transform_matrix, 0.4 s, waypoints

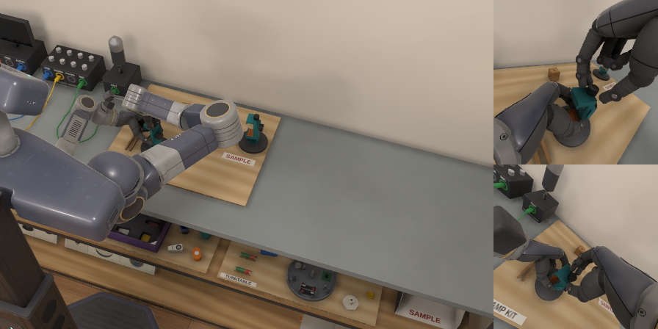R 535 -67 963, -1 0 -100, 100 7 -1, 24, tips 15 27 124, 24 67 125, 7 66 125, -10 41 65, -22 39 60. L 539 -58 882, -26 -75 -61, -95 32 0, 28, tips 16 -26 124, 24 -68 125, 6 -70 125, -10 -43 56, -22 -42 50. Base. Camera -529 -680 2255, 60 17 -78, 31 -95 3
right matrix: -0.074 0.997 -0.012 0.535 0.997 0.074 -0.004 -0.067 -0.003 -0.013 -1.000 0.963; gripper: 0.024; thumb: 0.015 0.027 0.124; index: 0.024 0.067 0.125; middle: 0.007 0.066 0.125; ring: -0.010 0.041 0.065; little: -0.022 0.039 0.060
left matrix: -0.195 -0.947 -0.256 0.539 -0.582 0.321 -0.747 -0.058 0.790 0.003 -0.613 0.882; gripper: 0.028; thumb: 0.016 -0.026 0.124; index: 0.024 -0.068 0.125; middle: 0.006 -0.070 0.125; ring: -0.010 -0.043 0.056; little: -0.022 -0.042 0.050
base: 0.000 0.000 0.000

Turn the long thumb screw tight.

right matrix: -0.624 0.782 -0.007 0.536 0.782 0.624 -0.001 -0.067 0.003 -0.006 -1.000 0.963; gripper: 0.025; middle: 0.007 0.065 0.125; little: -0.021 0.039 0.059
left matrix: -0.194 -0.947 -0.255 0.539 -0.583 0.320 -0.747 -0.057 0.789 0.004 -0.615 0.880; gripper: 0.013; thumb: 0.015 -0.046 0.118; index: 0.023 -0.057 0.122; middle: 0.006 -0.060 0.121; ring: -0.010 -0.044 0.055; little: -0.021 -0.041 0.051
